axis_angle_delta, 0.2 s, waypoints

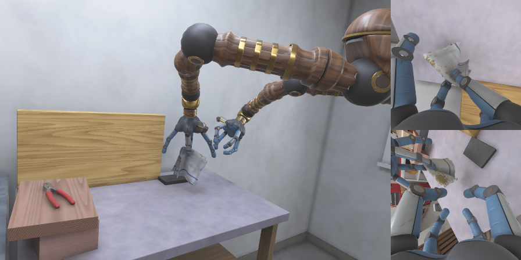R 761 123 1095, -16 73 -66, -26 -68 -69, 62, tips 0 -42 177, 39 0 177, 0 39 177, -39 0 177. L 737 336 1081, 8 -14 -99, -75 64 -15, 0, tips 0 0 179, 116 0 177, -2 -18 181, -115 0 177. Camera -236 1004 1385, 80 -57 -16, -56 -82 11

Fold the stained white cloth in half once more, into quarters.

right position: 1.2 1.3 0.5; rotation: 0.10 0.74 -0.67 15.8; gripper: 7.0; thumb: 0.0 -0.3 0.2; index: 0.6 0.0 0.2; middle: 0.0 0.6 0.2; ring: -0.6 0.0 0.2
left position: 0.0 0.0 0.0; thumb: 0.0 -3.2 -2.2; index: 0.0 0.0 0.0; middle: 0.2 4.6 -3.6; ring: -0.1 0.0 0.0
